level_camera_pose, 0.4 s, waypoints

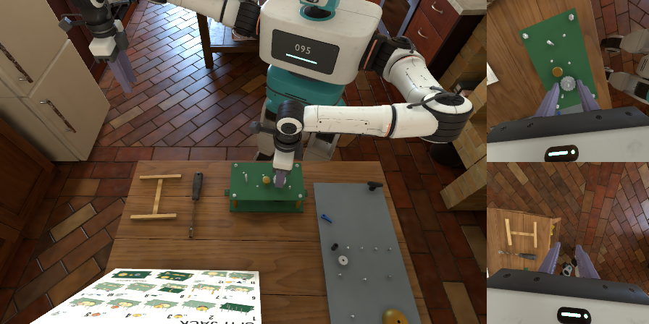R -373 533 664, 0 100 0, 2 0 100, 40. L 92 697 415, 0 100 0, 21 0 98, 45. Base. Camera 812, -3 83 56, 100 3 0
R407633416500600500502500600040 L523674354500600500521500598045 B500500500

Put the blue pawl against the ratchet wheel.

L525661352500600500504500600027
